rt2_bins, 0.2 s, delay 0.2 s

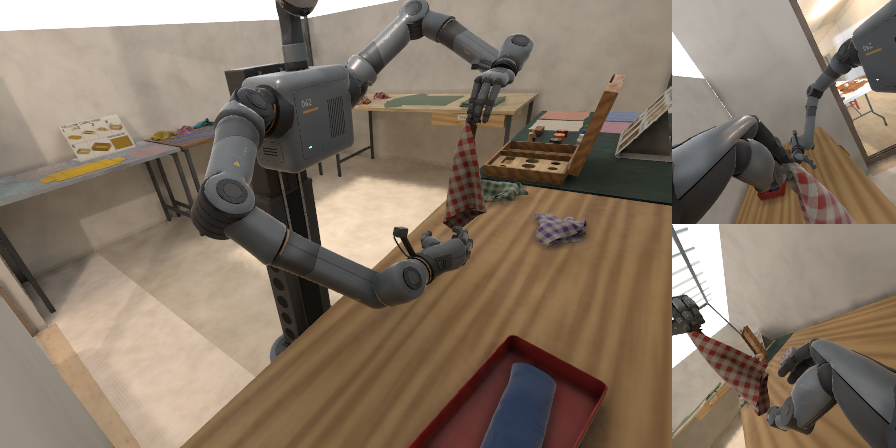R 494 -56 961, -51 85 -15, 86 51 0, 44, tips 17 17 123, 26 77 125, 6 77 125, -15 78 121. L 473 169 1183, -14 -43 -89, -9 90 -42, 0, tips 15 -39 124, 24 -51 125, 6 -52 125, -13 -48 121. Base. Camera 749 -716 1379, -58 66 -47, 78 61 -11

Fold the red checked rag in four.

0 128 130 128 130 131 137 138 128 128 128 128 128 128 128 128 128 128 128 128 123 126 128 128 128 103 254 128 128 128 128 128 128 128 128 128 128 128 128 128 128 128
